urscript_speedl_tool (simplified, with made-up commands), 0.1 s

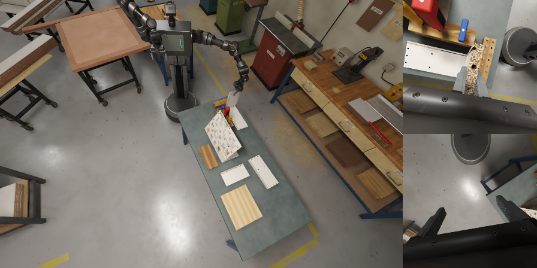R -344 1035 1341, 0 100 0, 100 0 0, 110. L 383 1320 1200, -31 94 -14, -40 0 92, 16. Base. Camera 1575, 3 88 48, 100 -4 0

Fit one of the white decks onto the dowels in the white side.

right: speedl(in_tool([0.000, 0.000, 0.000, 0.00, 0.00, 0.00]), a=5)
right: rq_move(0)
left: speedl(in_tool([-0.011, 0.000, 0.024, 0.00, 0.00, 0.00]), a=5)
left: rq_move(255)
set_base([0.000, 0.000, 0.00])
